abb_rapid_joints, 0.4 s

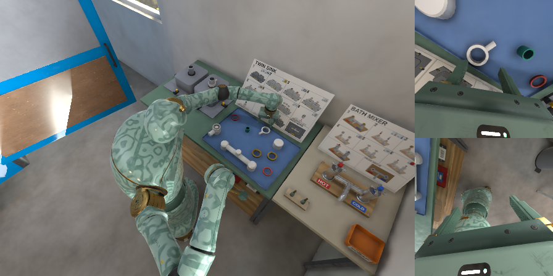R joints 137 50 -87 126 -99 123 -143, 366 -189 292, 0 0 -100, 0 -100 0, 110. L joints 91 43 -72 60 115 -115 -51, 631 387 67, -1 1 -100, -97 25 2, 69. Torso joints 218. Base. Camera 367 -426 1067, -8 56 -83, 100 10 -3
T_ROB_R: MoveAbsJ [136.7,50.0,-87.4,126.3,-98.7,123.1,-143.1], vmax, fine, tool0;
T_ROB_R: g_MoveTo 110.0;
T_ROB_L: MoveAbsJ [90.7,43.0,-72.5,60.0,115.1,-114.5,-51.0], vmax, fine, tool0;
T_ROB_L: g_MoveTo 68.8;
Set_torso [218.2];
Set_base [0.0,0.0,0.0];

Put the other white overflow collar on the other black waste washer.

T_ROB_L: MoveAbsJ [90.9,38.3,-72.2,53.9,112.6,-112.8,-53.4], vmax, fine, tool0;
